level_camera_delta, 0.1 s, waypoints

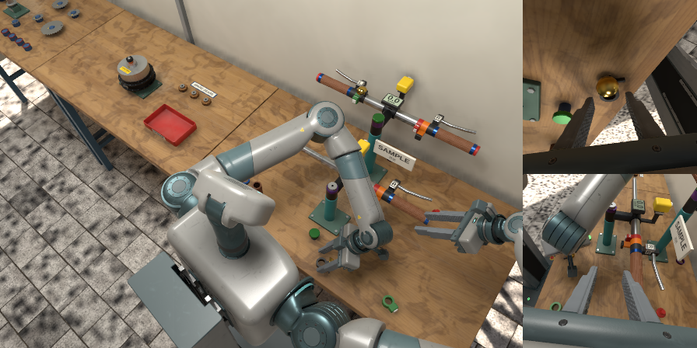R 348 1015 518, -56 69 47, 65 0 76, 44. L 81 1246 520, -52 85 9, -16 0 -99, 55. Base. Camera 1279, -8 82 57, 100 9 0

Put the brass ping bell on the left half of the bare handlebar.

R500500500500500500501 L495515501500500499500 B500500500
